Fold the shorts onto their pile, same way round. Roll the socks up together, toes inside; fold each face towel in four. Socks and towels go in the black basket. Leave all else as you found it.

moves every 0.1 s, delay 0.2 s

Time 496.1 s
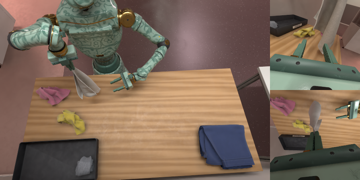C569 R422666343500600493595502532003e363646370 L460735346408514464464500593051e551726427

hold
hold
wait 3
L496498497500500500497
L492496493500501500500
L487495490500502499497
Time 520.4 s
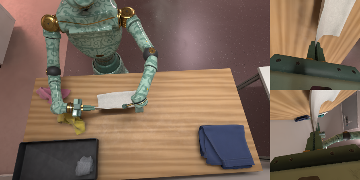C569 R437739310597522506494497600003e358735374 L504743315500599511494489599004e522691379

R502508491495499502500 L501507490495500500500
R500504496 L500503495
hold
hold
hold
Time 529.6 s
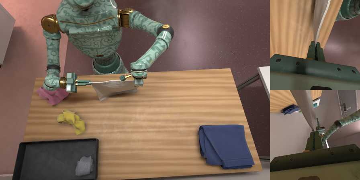C569 R435705340599510507495482598003e350744385 L503709345499598518494482598004e541666396

R501511480 L501511480501500500500
R500512480499500502500 L502512481
R500514481 L502514482498500500500
R500515483499500502500 L501516482
R501517484498500502500 L501517483498500499500
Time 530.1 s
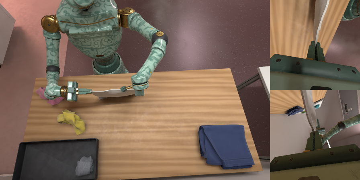C569 R436711328599512507496483598003e352741380 L504715333499598521494479598004e533670388

R501517483498500502500 L501517483498500499500
R501518483498500502500e508496496 L501517483497500499500
R501518484498500502500 L501518484496500500500
R501518485497500502500 L501518485496500500500
R500518485496500502500 L501518485496500500500
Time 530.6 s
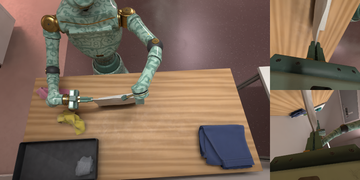C569 R436721319599515507495486599003e355738377 L504724324499598518494482598004e527677383

R500518485496500502500 L500519484496500499500
R501519486497500503500 L501519485495500499500
R501519486496500503500 L501519485495500499500
R501519486495499502500 L501519485494500500500
R500519486494499502500 L501519485493500500500
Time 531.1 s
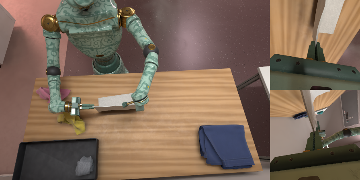C569 R437731311598519506495492600003e358734374 L505735315500599512494488599004e523684379

R500519487494499503500 L501519486493500499500
R501519487493499503500 L501519487493500499500
R500516489494499503500 L501515489494500499500
R500511493496499502500 L501511492495500500500
R500505497 L500505496
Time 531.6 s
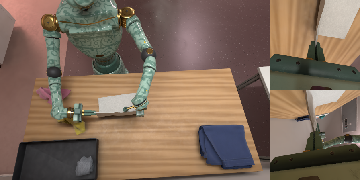C569 R437740304597523506493501600003e363728369 L505744308500600502494498600004e520690378

hold
hold
R500499501499500500500
hold
hold
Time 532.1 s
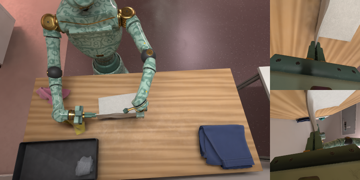C569 R438745301597525506492506600003e366725367 L505748305500600497494503600004e520692378

hold
hold
hold
hold
R499498503496498501500 L500498503497499499500
